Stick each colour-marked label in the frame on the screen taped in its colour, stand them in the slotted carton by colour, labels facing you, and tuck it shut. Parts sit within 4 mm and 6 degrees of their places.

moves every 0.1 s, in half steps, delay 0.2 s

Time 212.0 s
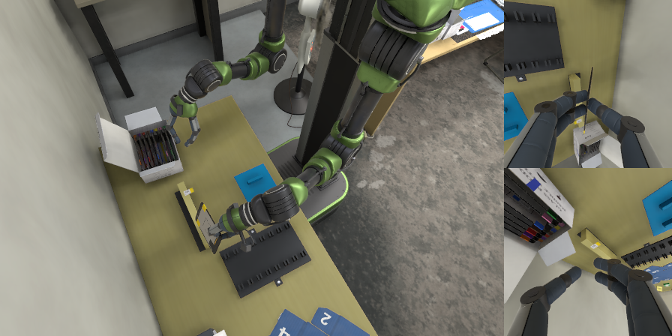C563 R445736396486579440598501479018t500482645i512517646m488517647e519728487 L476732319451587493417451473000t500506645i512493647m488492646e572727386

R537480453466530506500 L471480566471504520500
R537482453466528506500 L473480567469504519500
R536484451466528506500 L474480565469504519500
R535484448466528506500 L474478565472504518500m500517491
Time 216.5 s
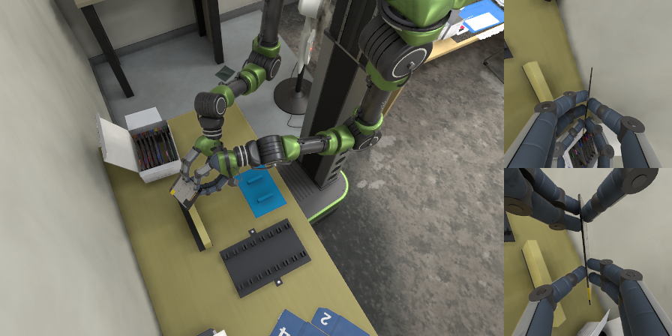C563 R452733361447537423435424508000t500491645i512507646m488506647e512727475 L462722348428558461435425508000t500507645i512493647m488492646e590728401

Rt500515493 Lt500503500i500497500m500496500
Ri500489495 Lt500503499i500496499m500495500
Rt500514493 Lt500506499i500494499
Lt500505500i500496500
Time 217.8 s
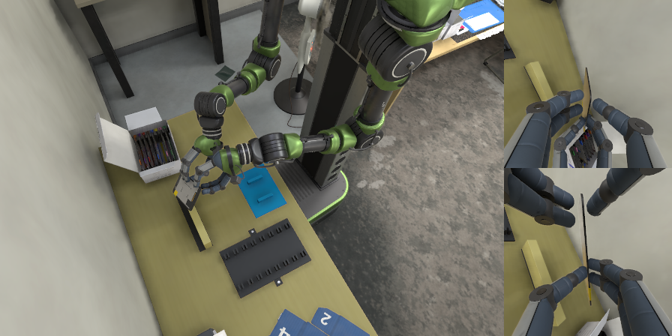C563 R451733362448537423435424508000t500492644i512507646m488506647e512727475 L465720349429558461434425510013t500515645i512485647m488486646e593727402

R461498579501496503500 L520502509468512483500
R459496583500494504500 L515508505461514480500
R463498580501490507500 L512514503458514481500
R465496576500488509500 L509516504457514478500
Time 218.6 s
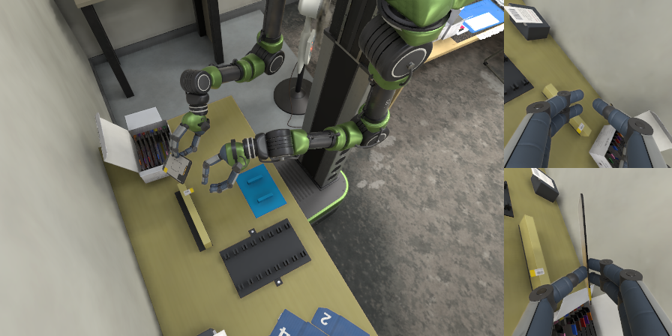C563 R440732385454535418440420500000t500492644i512507646m488506647e516728484 L470723351434554447425452545013t500515645i512485647m488486646e597727403

R477496553502476514500 L504524511457516478500
R479496550501474516500 L504526511457516478500
R482494544502470519500 L503526512457514478500
R483494541503468521500 L503528512455514477500
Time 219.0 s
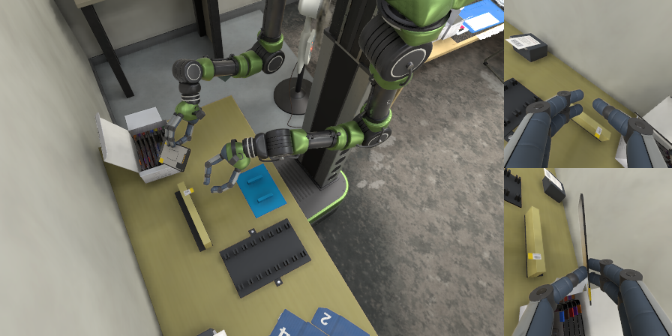C563 R436731393462532413447416492000t500492644i512507646m488506647e515728485 L471726352436548440425475561013t500515645i512485647m488486646e599726403

R486494535503466521500 L501528516455514477500
R487494532504464524500 L500530515455516477500
R492492527504462524500 L499532517457516478500
R493492525503460526500 L499534517458516476500
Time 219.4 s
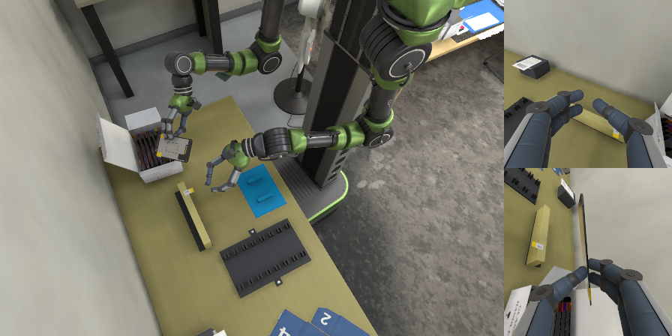C563 R433731399475530408460410481000t500492644i512507646m488506647e512728485 L471731354436540434428501570013t500515645i512485647m488486646e600726402

R494492523503458526500t500513494i500488494m500486493 L498534519458516476500
R494492522505458527500 L495534520455514477500
R495492520505458527500 L494536522455516477500
R495492520504458529500 L494538523455516477500
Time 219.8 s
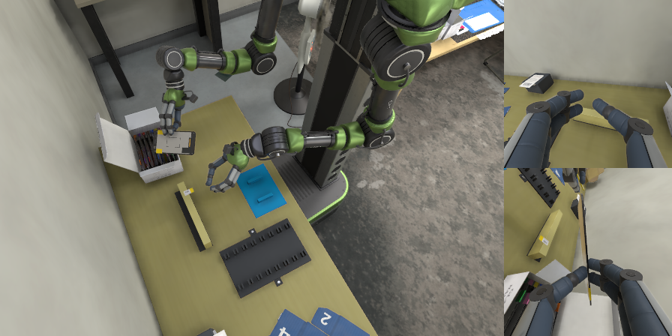C563 R433730403493530405479406472000t500492644i512507646m488506647e507727483 L470736357435532431437527572013t500515645i512485647m488486646e601726401

R495492520503456526500 L494540523457516478500
R495492520503456526500 L491540524457514478500
R495492520505456527500 L490542526457514478500
R495492520504458529500 L489542528455514477500
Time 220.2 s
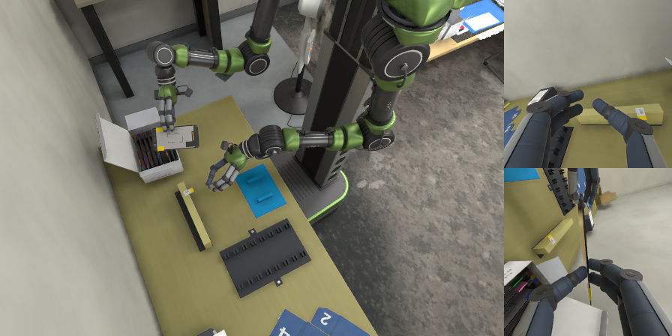C563 R432729406512532406500405468000t500492644i512507646m488506647e501726481 L469743361433523430448552568013t500515645i512485647m488486646e601726399

R493490519504458529500 L489544528455516477500
R495490520503458526500 L488544530455516477500
R495490520503456526500 L487544529457516478500
R496492518505456527500 L486546531458516476500
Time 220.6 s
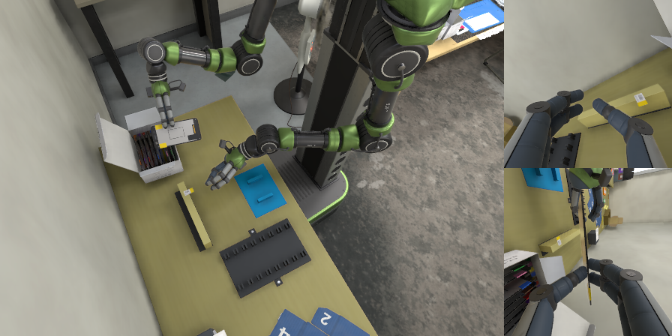C563 R431728409526537411520408468000t500492644i512507646m488506647e496725480 L467749364430516430459571557013t500515645i512485647m488486646e600726398

R496492518505456527500 L485548533458514476500
R496490518504458529500 L484550534455514477500
R496490518503458528500 L481550535455516477500
R496490518503458526500 L481550535457516478500
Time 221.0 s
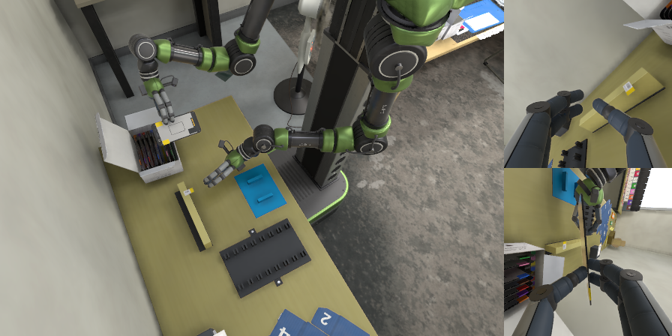C563 R430727412543545422543414474000t500492644i512507646m488506647e489722478 L463758370425508434476589538013t500515645i512485647m488486646e595727396

R496490518503458526500 L486544531463514480500
R496490518505458527500 L488536525470510484500
R497490516504456529500 L494522517
R497490516504456529500
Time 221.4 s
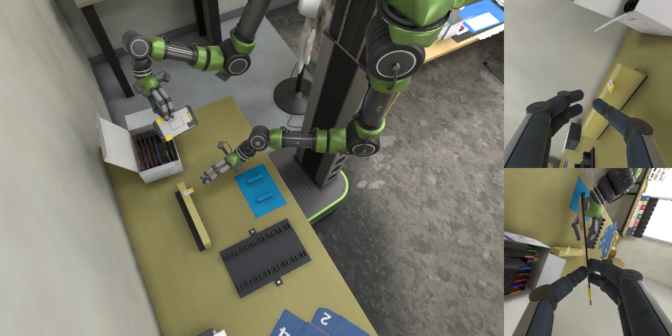C563 R430726416553553434561422485000t500492644i512507646m488506647e484720476 L460765375421502439489598519013t500515645i512485647m488486646e591728395

R497490516503456526500
R499490517504460524500 L502500501
R501492512502470519500
hold
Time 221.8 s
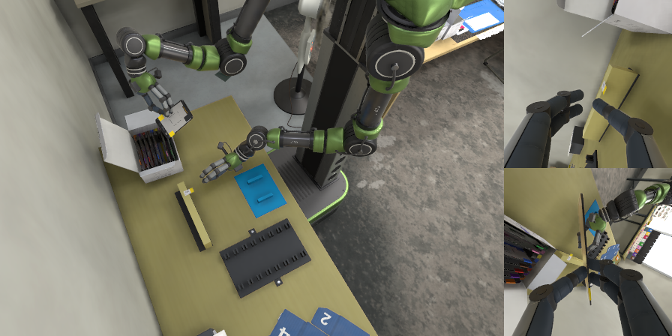C563 R429725418558562447572431498000t500492644i512507646m488506647e481719474 L460766376420502440491598515013t500515645i512485647m488486646e589728395

hold
R502498501
hold
hold
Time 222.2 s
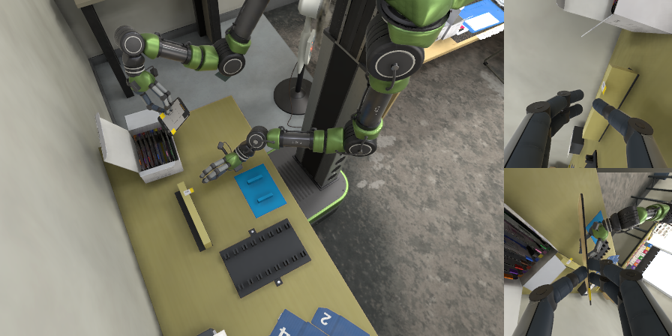C563 R429724420559566454577436505000t500492644i512507646m488506647e480718473 L460767376420502440491598515013t500515645i512485647m488486646e589728396

hold
hold
R503498499 L503500499
R505498498
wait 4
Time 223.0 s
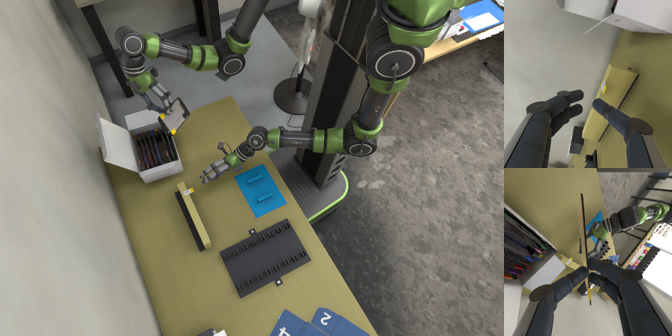C563 R429724419559566453576436505000t500492644i512507646m488506647e480718473 L460767376420502440491598515013t500515645i512485647m488486646e589728396

L495508496495502497500
L486518491490502493500
L474532484484502488500
L465542480479502484500
L462540478480502486500
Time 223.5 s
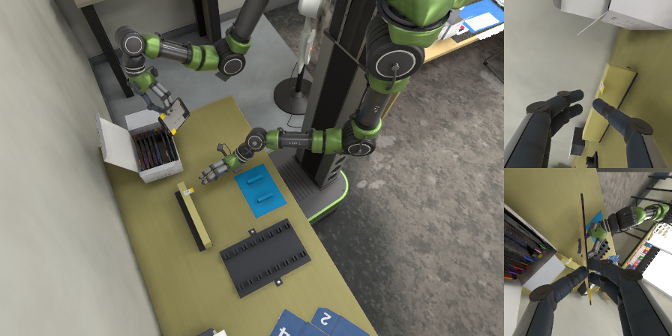C563 R429724419559566453576436505000t500492644i512507646m488506647e480718473 L459769375420502440493599512013t500515645i512485647m488486646e588728396

L464532479484502488500
L468518483
R502498501 L474508486t500497501i500505500m500503501
L481502489t500496501m500504501
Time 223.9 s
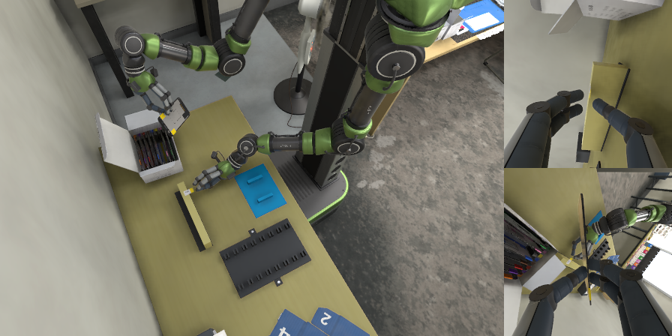C563 R429724419559566453576436505000t500492644i512507646m488506647e480718473 L452775372419501441501600501013t500515645i512485647m488486646e578728397

L490500493t500495500i500506500m500505500
L495498497t500494500i500506500m500506500
Lt500494500i500506500m500506500
Lt500495500m500506500
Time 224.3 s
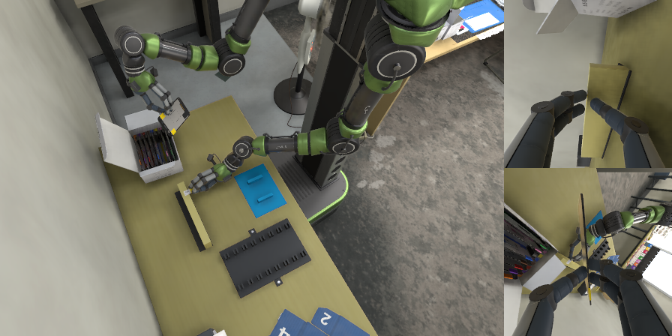C563 R429724419559566453576436505000t500492644i512507646m488506647e480718473 L449775370419502441502600500003t500510646i512491647m488490647e575728397

Lt500498498i500502498m500502498
Lt500498498i500502498m500501498
hold
Lt500497499i500504499m500502499
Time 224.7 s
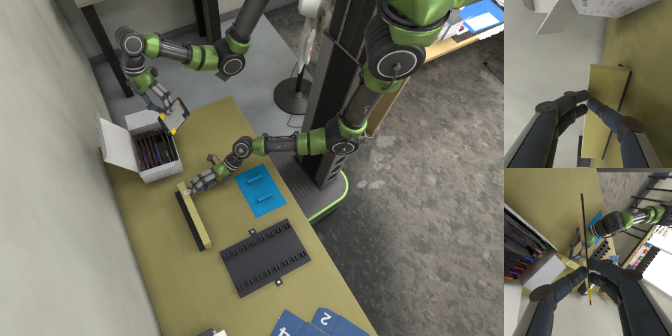C563 R429724419559566453576436505000t500492644i512507646m488506647e480718473 L449775370419502441502600500000t500508645i512493647m488493646e575728397

hold
Rt500516492i500484492m500483491 L503496499t500498500i500502500m500501500
Rt500517491i500484491m500482490 L503494499t500501500i500499500m500499500
L503488499t500502500i500498500m500498500
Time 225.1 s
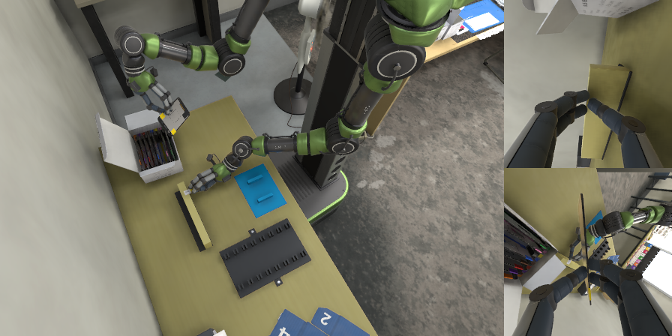C563 R429724419559566453576436505000t500492644i512507646m488506647e480718473 L449775370419502441502600500000t500508645i512494647m488492646e575728397

Ri500484491 L502482501t500503500i500496500m500497500
L510474502t500504500i500495500m500496500
L524466505t500506500i500494500m500495500
R506500492 L540460503503498503500t500506500i500495500
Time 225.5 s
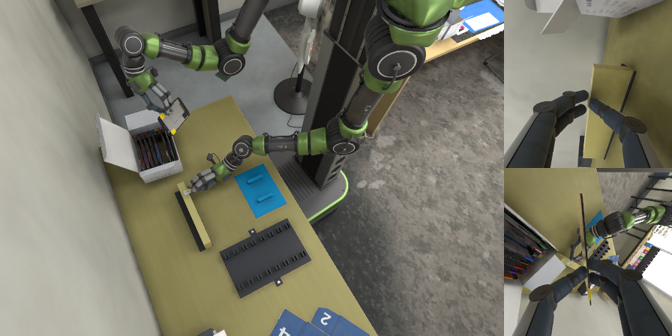C563 R429724419559566453576436505000t500492644i512506645m488506646e480718473 L449773370419502441502600500003t500510645i512490647m488490646e576728397

R510500474 L550454501507496510500t500506500
R516504450 L553450496512492517500
R522506424 L553446491517488525500
R526510406 L548446487523486531500
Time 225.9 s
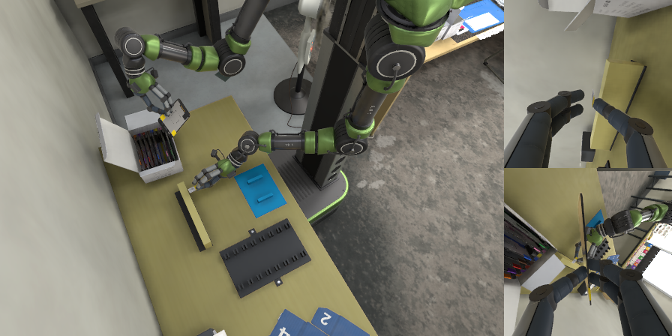C563 R430724416559566453576436505000t500492644i512506645m488506646e480718472 L456766371420501440498600504014t500517645i512486647m488486646e585728396

R527514398 L547444484524484533500
R528518396 L545444483525484536500
R529522394 L546444486523484535500t500499500
R530524397 L546446486523484535500
